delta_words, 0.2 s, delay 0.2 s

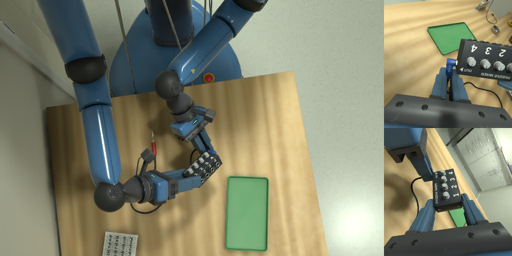R -20 1201 51, 80 56 20, 60 -74 -30, 55. L 25 1267 133, 41 64 -65, -67 -27 -69, 12. Base. Camera 1354, -1 99 15, 100 1 0

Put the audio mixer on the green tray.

R left 1 down 1 near 1 tipaway 0 close 10 L right 2 up 1 away 2 ccw 1 close 12 B500500500
